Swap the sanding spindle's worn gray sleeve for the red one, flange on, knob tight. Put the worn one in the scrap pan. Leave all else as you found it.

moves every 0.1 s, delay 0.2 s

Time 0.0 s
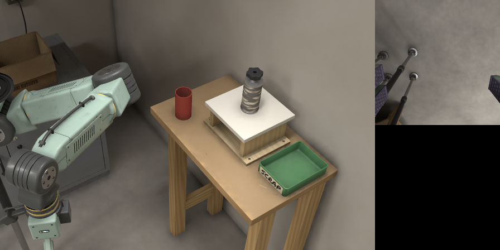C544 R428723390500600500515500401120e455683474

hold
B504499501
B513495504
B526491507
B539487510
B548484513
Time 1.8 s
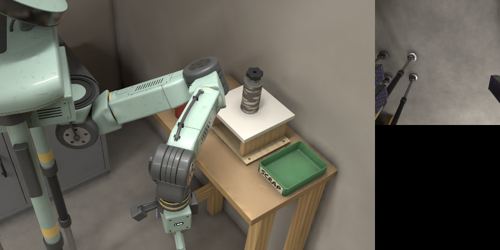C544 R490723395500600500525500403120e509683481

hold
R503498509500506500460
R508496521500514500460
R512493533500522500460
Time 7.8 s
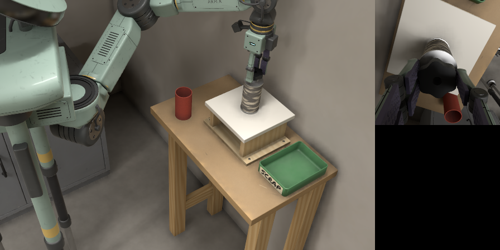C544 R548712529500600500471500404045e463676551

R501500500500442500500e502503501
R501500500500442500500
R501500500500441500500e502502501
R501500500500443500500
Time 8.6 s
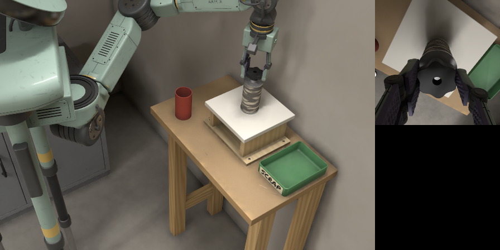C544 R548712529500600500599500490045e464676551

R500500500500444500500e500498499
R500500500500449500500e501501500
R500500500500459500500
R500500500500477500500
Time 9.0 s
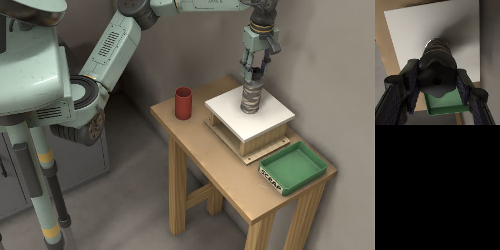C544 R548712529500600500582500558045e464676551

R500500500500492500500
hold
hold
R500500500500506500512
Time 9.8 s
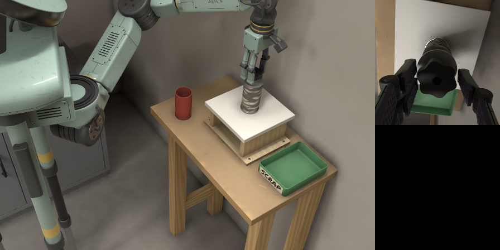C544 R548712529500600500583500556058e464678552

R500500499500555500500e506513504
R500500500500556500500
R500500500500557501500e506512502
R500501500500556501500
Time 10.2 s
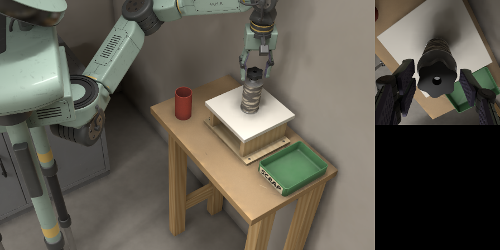C544 R548712529501600500598500478057e467683554

R500500500500558500500e502503500
R500500500500556500500e498497500
R500500500500557500500e499502501
R500500500500558500500e499498500
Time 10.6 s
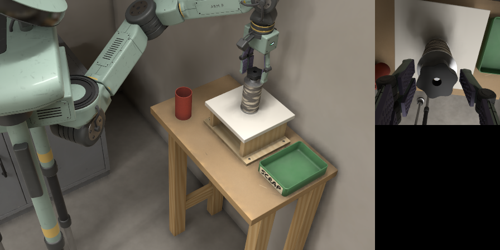C544 R548712529500600500538500408057e468685554

R500501500500558500500e499499500
R500500500500558500500e501502500
R500500500500556500500e498499500
R500500500500556500500e500500500
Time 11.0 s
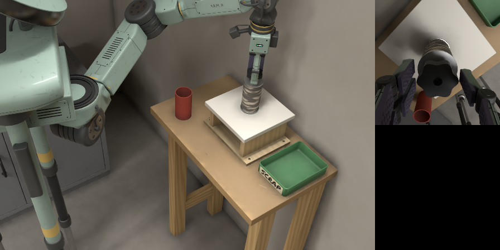C544 R548712529500600500462500407057e468686554

R500499500500557500500e500499500
R500500500500557500500e499498500
R500500500500557500500
R500500500500557500500e500500500
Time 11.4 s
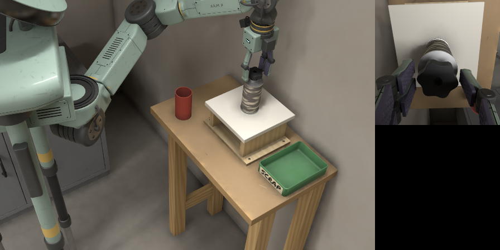C544 R548712529500600500402500479057e468685554

R500501500500557500500e498496499
R499499500500556500500e500501500
R500500500499557500500e499499500
R501500500500557500500e500500500
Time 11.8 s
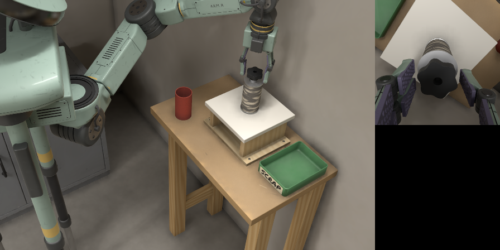C544 R548712529500600500415500552057e468686554

R500500500500557500500e503506501
R500500500500550500500
R500501500500540500480e503507501
R500500500500521500500
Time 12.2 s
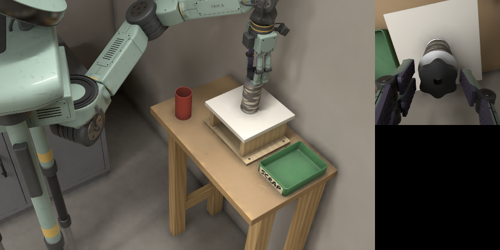C544 R548712529500600500480500598057e469688554

R500500500500501500500e495491499
R500500500500479500500e491483497
R500500500500460500500
R500500500500449500500e494487497
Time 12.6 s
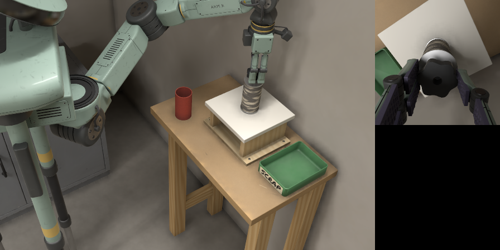C544 R548712529500600500484500599046e468685554

R500500500500443500500
R500500500500441500500
R500500499500441500500
R500500499500442500500e496486495
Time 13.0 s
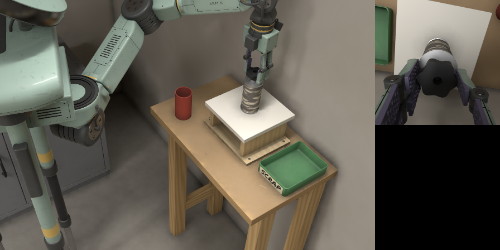C544 R548712529500600500417500555046e465680553

R500500499500441500500
R500500499500441501500e499496498
R500500499500441501500e502502500
R501500499500440501500e502502500
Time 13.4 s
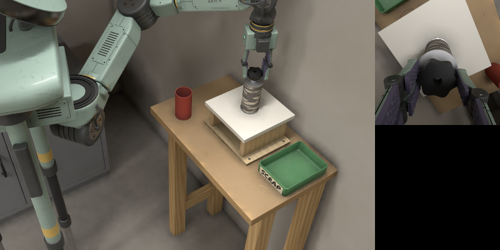C544 R548712529500600500404500471046e464676551

R501500499500443501500e503501499
R501500499500442500500e502501499
R501500499500442500500e501501500
R501500500500441500500
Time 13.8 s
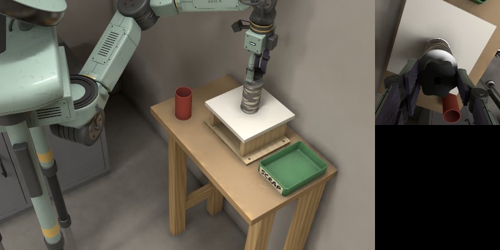C544 R548712529500600500463501407046e464676551

R501500500500442500500e501500500
R501500500500441500500
R501500500500442500500e501502500
R501500500500441500500
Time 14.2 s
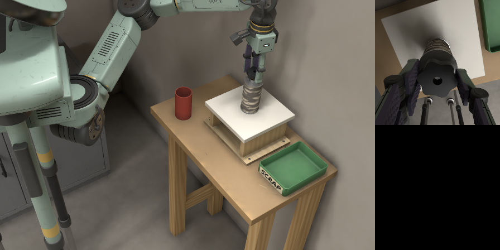C544 R548712529500600500558500418046e464676551

R501500500500441500500e501502500
R501500500500440500500
R501500500500441500500e501502501
R500500501500442500500
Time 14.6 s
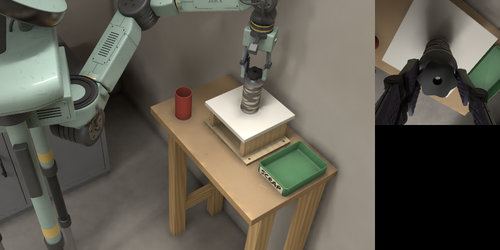C544 R548712529500600500599500483046e464676551

R500500501500443500500e500500500
R500500500501450500500
R500500500500458500500
R500500500500476500500
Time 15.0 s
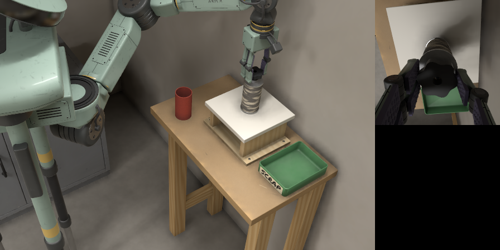C544 R548712529500600500579500562046e464676551

R500500500500492500500
hold
hold
R500500500500506500511
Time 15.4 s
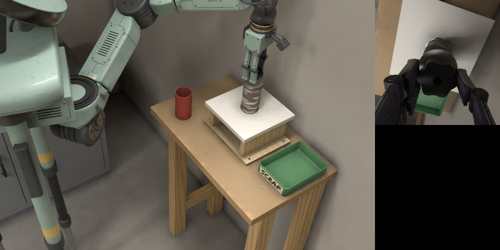C544 R548712529500600500563500577046e463674550

R500500500500514500500
R500500500500528500500
R500500500500541500500
R500500500500551500500e506512504
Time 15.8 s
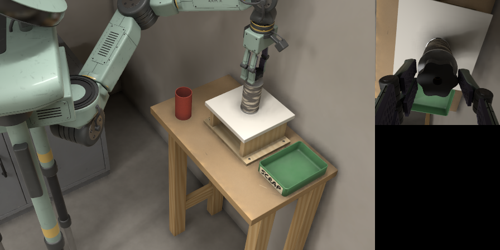C544 R548712529500600500584500554057e464677551

R500500500500556500500
R500500500500557500500e506512503
R500500500500558500500
R500500500500558500500e506512503
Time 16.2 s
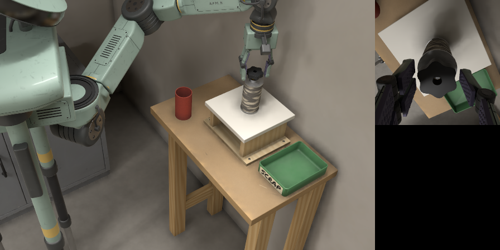C544 R548712529500600500599500484057e467682553

R500501500500557500500e504506501
R500500500500558500500e500499499
R500500500500558500500e501501500
R500500500500557500500e499498500
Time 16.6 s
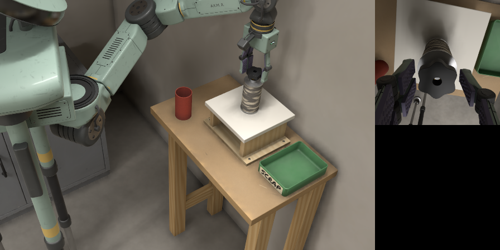C544 R548712529500600500541500409057e468685554

R500501500500558500500e499498500
R500500500500557500500e501502500
R500500499500558500500e500498499
R500500500500557500500e500500500
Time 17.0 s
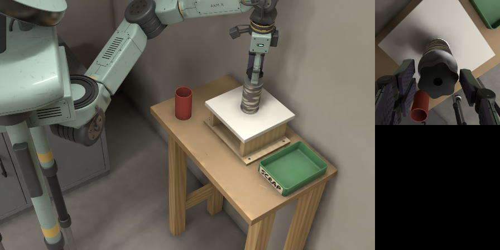C544 R548712529500600500456500410057e468685554

R500499500500558500500e500504501
R500500500499558500500e499499500
R500501500500558500500e500501500
R500500500500559499500e499498500
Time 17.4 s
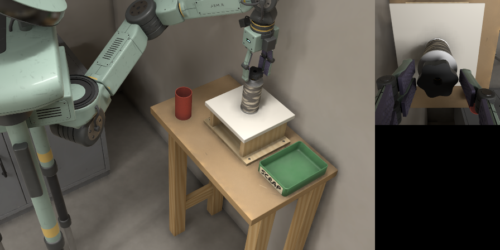C544 R548712529500600500406500465057e468685554

R500500500500558500500e499498500
R500499500500557500500e501502500
R500500500500558500500e499499500
R500501500500558500500e500500500
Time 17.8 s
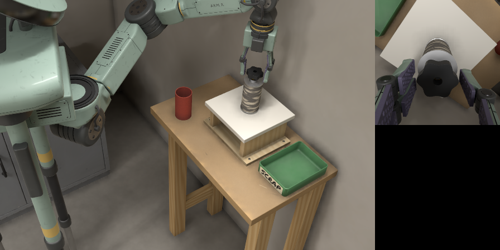C544 R548712529500600500419500559057e468685554

R500500500500558500500
R500500500499551500500e505509501
R500500500500539500481
R499500500500521500500e499499500
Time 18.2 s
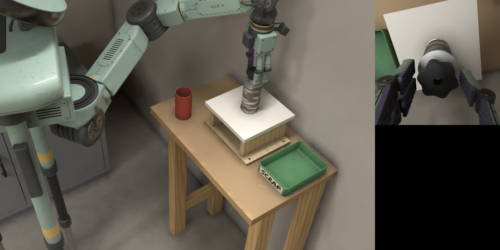C544 R548712529500600500480500598057e469688554

R500500500500502500500e495491499
R500500501500478500500e492484498
R500499500500460500500
R500499500500448500500e494486496
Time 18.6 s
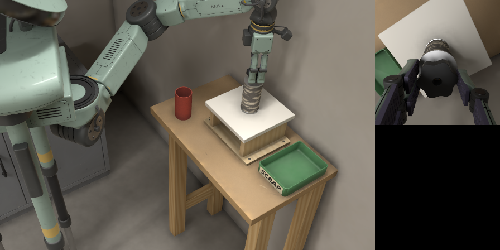C544 R548712529500600500484500599046e468685554

R500499500500443500500
R500499500500441500490
R500499500500442500500
R501499500501442500500e495486495
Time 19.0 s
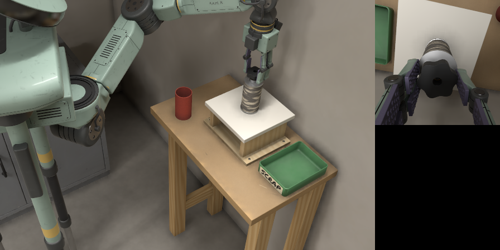C544 R548712529500600500411500545045e465680552

R501499500501442500500
R501499500500441500500e499496498
R500499500500441500500e501501500
R500499500500441501500e502501500
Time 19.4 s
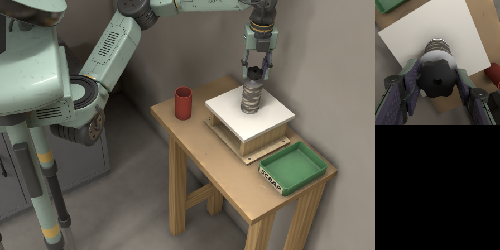C544 R548712529500600500409500459045e464676551

R500499500500442501500e502500500
R500499500500441501500e502500499
R500499500500441501500e502501499
R500499500500440500500e503500499
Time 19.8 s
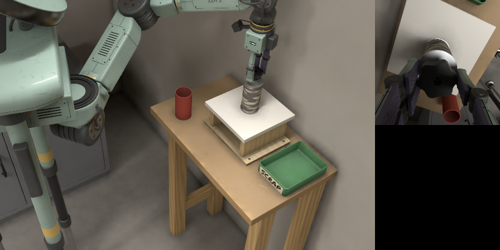C544 R548712529500600500463500407045e464676551

R500499500500440500500e501500500
R500499500500442500500
R500499500500442500500e501499499
R500499500500441500500
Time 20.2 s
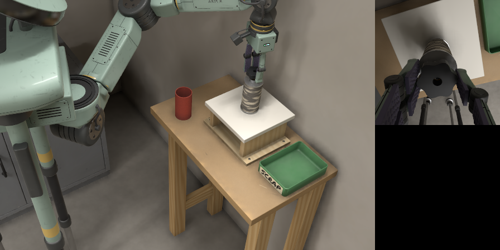C544 R548712529500600500550500413045e464676551

R500499500500442500500e501501500
R500499500500442500500
R500499500500442500500e502502500
R500499500500441500500
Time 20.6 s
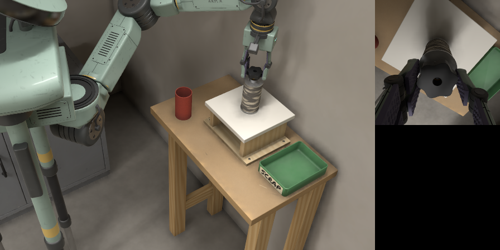C544 R548712529500600500599500483045e464676551

R500499500500443500500e501500500
R500499500500448500500
R500499500500458500500
R500499500500477500500
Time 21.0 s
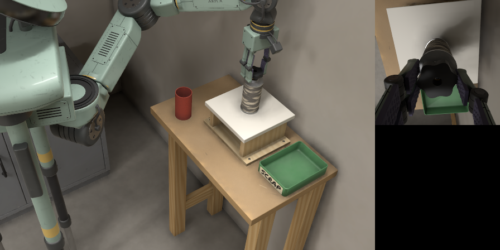C544 R548712529500600500578500563045e464676551

R500499500500492500500
hold
hold
hold
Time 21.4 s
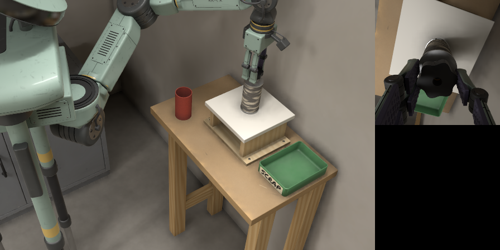C544 R548712529500600500563500578045e463674551

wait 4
R500498500500506500511
R500498500500514500500
R500499500500528500500
R500501500500541500500e504510504
R500501499500551500500
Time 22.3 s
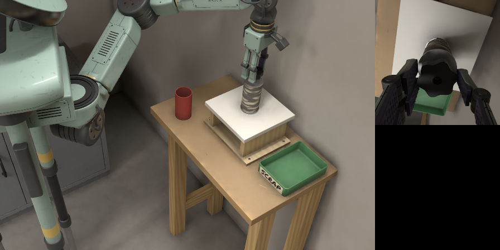C544 R548711529500600500574500567056e464676551

R500500499500555500500e506513504
R500500500500558501500
R500500501500558501500e506513502
R500501500500558500500
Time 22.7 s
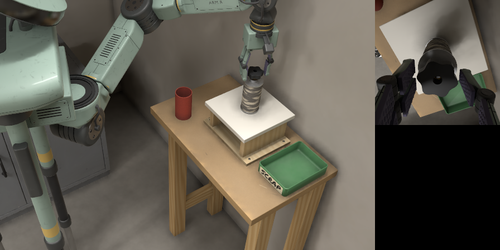C544 R548711529500600500599500485057e467682553

R500500500500557500500e502508502
R500500500500558500500e499498500
R500500500500558500500e500500500
R499500499500558500500e499498500
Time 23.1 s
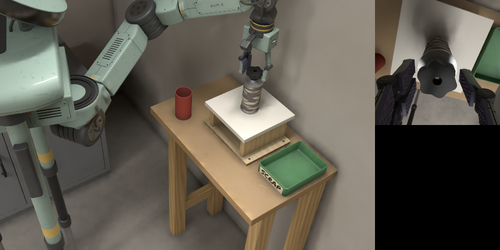C544 R548711529500600500551500414057e468685554

R500500500500557500500e499498500
R500500500500558500500e501502500
R500500500500559500500e498499500
R500500500500558500500e500500500
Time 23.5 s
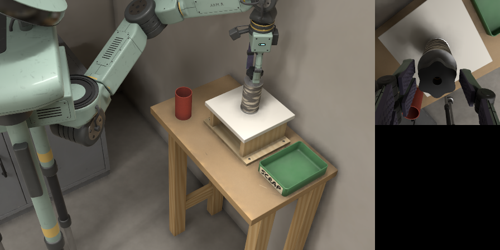C544 R548711529500600500478500403057e468685554

R500499500500557500500e502503500
R500500500500558500500e500499500
R500501500500558500500e500502501
R500500500500557500500e499499500
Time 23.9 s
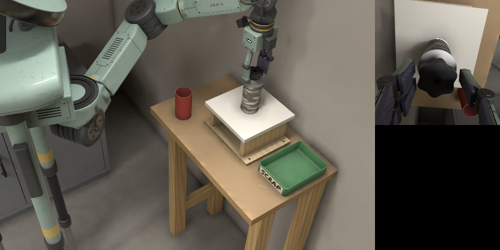C544 R548711529500600500406500466057e468685554

R500500500500558500500e499498499
R500499500500559500500e501501500
R500500500500559500500e499498500
R500501500500559500500e500500500
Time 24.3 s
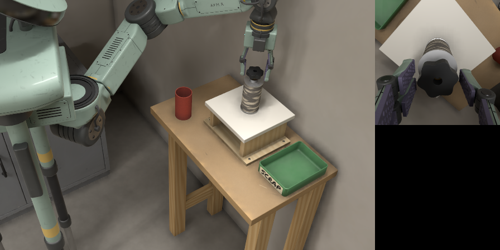C544 R548711529500600500408500540057e468685554

R500500500500556500500
R500500500500550500500e505509501
R500500500500539500481e500500500
R500500500500520500500
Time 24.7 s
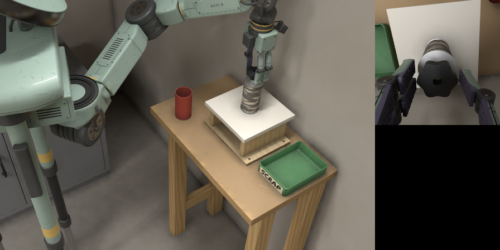C544 R548711529500600500472500596057e469687554

R500500500500501500500
R500500500500478500500e497494499
R500500500500460500500
R500500500500449500500e494488498
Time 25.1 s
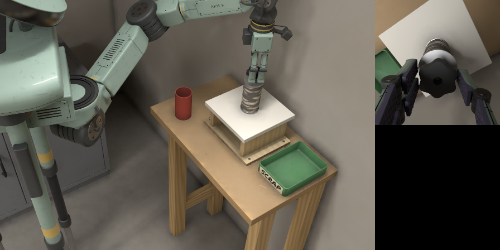C544 R548711529500600500491500600046e469686554

R500500500500443500500
R500500499500441500500e493486497
R500500499500440500500
R500500500500441500500e493485495
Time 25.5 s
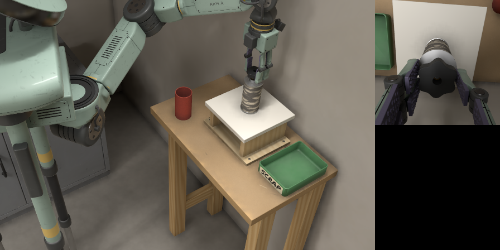C544 R548711529500600500423500564045e466681553

R500500500500442500500
R500500500500442500500e498496499
R500500500500441500500
R500500500500441500500e500499500
